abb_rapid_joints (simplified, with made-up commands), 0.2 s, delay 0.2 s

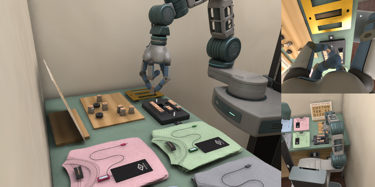R joints 78 -97 13 107 -4 55 -119, 454 -25 82, 8 7 -99, -77 64 -2, 13, tips 0 -16 157, 126 0 136, 0 16 158, 23 0 98. Torso joints 543. Base. Camera 650 702 353, -18 -91 -37, -98 19 2
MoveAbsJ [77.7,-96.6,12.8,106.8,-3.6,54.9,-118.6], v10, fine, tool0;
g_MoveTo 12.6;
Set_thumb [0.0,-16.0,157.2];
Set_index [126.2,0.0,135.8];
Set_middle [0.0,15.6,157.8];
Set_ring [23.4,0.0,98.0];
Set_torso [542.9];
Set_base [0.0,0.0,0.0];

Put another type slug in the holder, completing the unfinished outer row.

MoveAbsJ [78.9,-102.9,4.9,118.9,-3.9,48.6,-159.1], v300, fine, tool0;
g_MoveTo 0.0;
Set_thumb [0.0,-13.1,156.0];
Set_index [126.3,0.0,135.7];
Set_middle [0.0,11.7,155.9];
Set_ring [23.3,0.0,97.9];
